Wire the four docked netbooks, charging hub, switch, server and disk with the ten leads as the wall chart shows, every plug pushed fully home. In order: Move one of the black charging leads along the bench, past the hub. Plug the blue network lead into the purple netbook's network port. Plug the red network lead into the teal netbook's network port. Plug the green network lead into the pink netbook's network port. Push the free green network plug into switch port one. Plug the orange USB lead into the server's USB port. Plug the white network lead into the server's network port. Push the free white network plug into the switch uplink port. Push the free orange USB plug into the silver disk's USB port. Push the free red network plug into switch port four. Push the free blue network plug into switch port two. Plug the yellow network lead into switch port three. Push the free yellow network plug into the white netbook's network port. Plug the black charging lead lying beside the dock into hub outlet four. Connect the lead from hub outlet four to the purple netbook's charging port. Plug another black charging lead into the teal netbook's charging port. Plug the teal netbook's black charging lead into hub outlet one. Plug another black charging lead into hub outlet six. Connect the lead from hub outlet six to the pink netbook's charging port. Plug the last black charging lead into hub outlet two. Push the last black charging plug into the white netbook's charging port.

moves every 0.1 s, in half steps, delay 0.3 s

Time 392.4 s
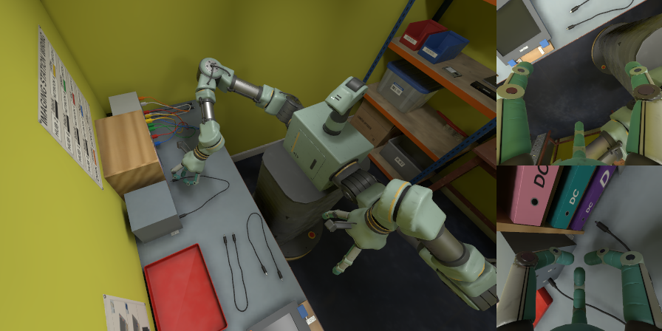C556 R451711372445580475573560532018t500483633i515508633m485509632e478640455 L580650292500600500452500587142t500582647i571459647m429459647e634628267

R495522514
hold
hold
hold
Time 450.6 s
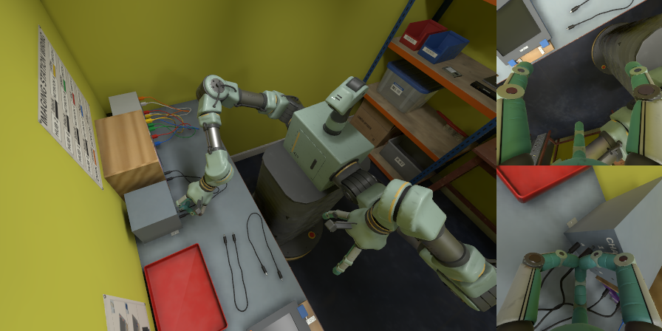C556 R461708337446581476428471562002t500491633i507504629m493507633e483633416 L580650292500600500452500587142t500582647i571459647m429459647e634628266

R494494498500500502500t500507495i496498497m509492492
hold
R494496500i496498497m510492492
R494496500498500502500
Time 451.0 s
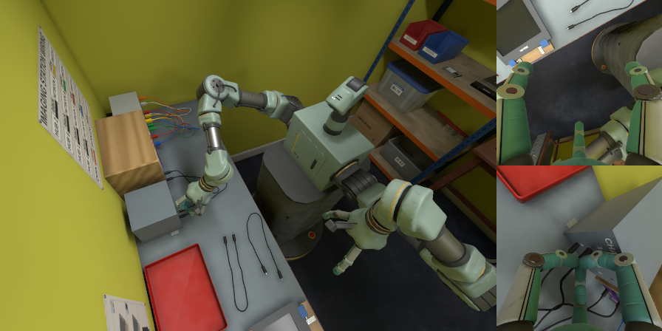C556 R460708337446581476428471562002t500491633i507504629m493507633e483633416 L580650292500600500452500587142t500582647i571459647m429459647e634628266

hold
hold
hold
R494496500
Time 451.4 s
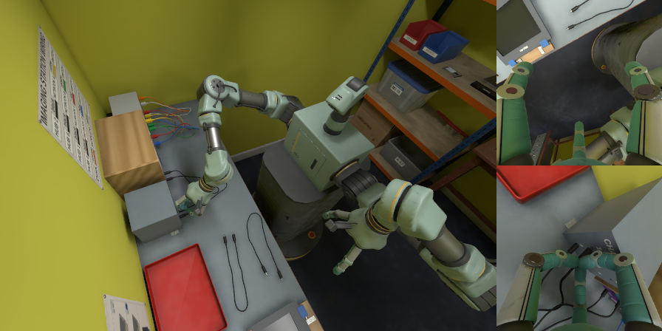C556 R460708337446580476428470562002t500491632i506503629m492506633e483633416 L580650292500600500452500587142t500582647i571459647m429459647e634628266

R492496497498500504500
R488496497
R484496495
R482496495
R480496495
R478496492
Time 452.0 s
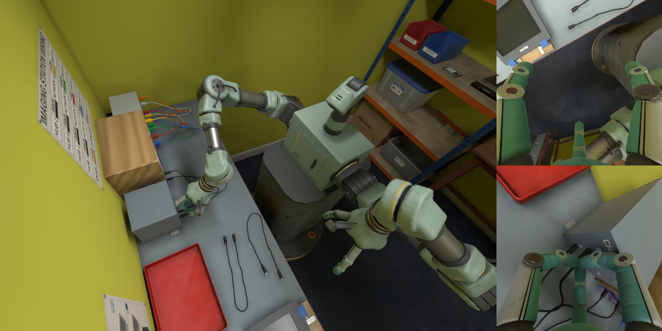C556 R460708337445580475428470563002t500491632i506503629m492506633e483633416 L580650292500600500452500587142t500582647i571459647m429459647e634627266

R480498495
R480496495
hold
hold
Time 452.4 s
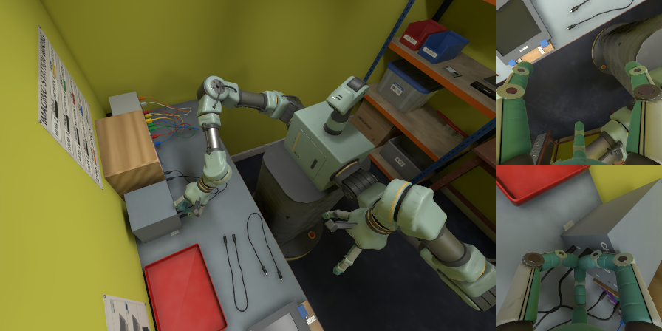C556 R458708336445580475428470563002t500490632i506503629m492506633e483634416 L580650292500600500452500587142t500582647i571459647m429459647e634627266

hold
R482496495496502506500
R480496495495502510500
R480496495493500512500
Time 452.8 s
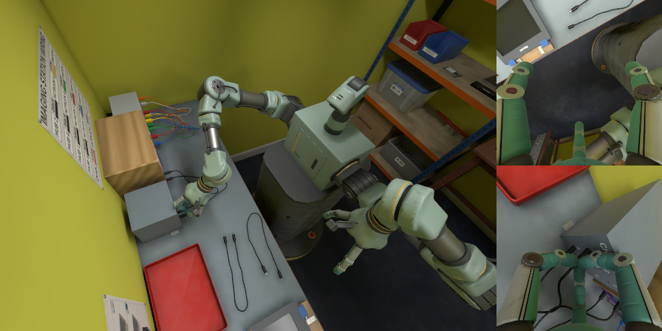C556 R458708336445580475428470562002t500490632i506503629m492505633e483634415 L581650292500600500452500587142t500582647i571459647m429459647e634627266

R480496495493500514500
R480496495493500514500
R480496495493500512500t500508496i498499499m510495494
R480496493495500510500t500506498i501501501m507496496
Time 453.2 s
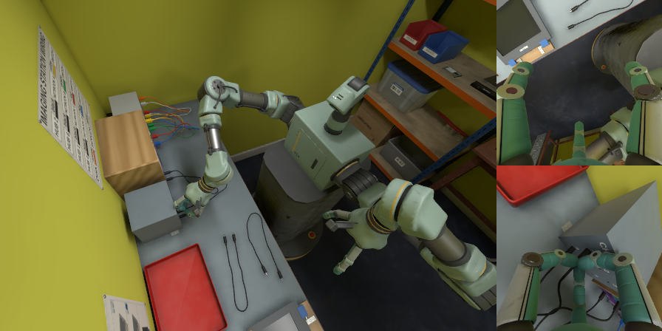C556 R458708336442577474429468563002t500489632i505503629m491505633e483634415 L581650292500600500452500587142t500582647i571459647m429459647e634627266

hold
hold
R480498495
hold
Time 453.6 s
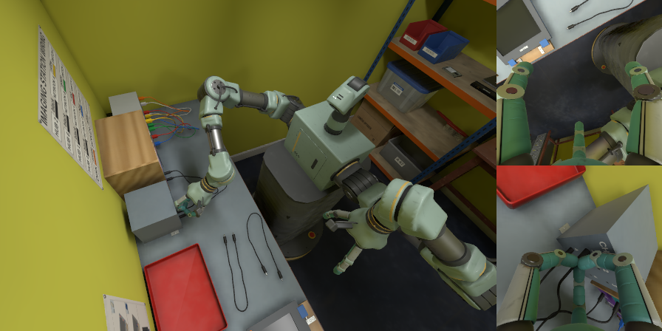C556 R458708336439574472430466564003t500489632i506503629m491505633e483634415 L581650292500600500452500587142t500582647i571459647m429459647e634627266

hold
R488498499498502502500t500505498i501501501m507497497
R496498504t500500499i504503502m502500498
R498498504t500495500i507505503m497503500
R502494506t500494500i508505503m495504500
R523478512t500494501
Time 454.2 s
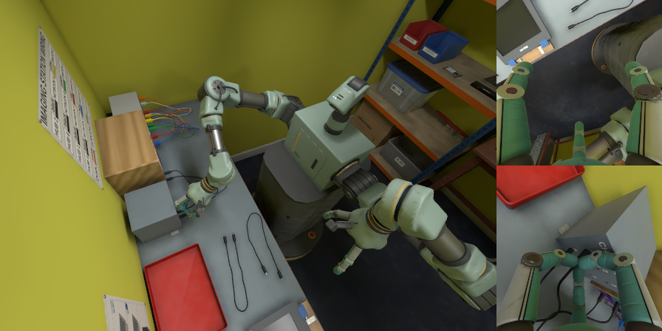C556 R458708336438573472431466564004t500489632i506503629m490505633e483634415 L581650292500600500452500587142t500582647i571459647m429459647e634627266

R547458517500502496500t500498500i508504503
R582448508499504484500i506503503
R605454491498508470500i502501501
R615472468497510460500i499500500
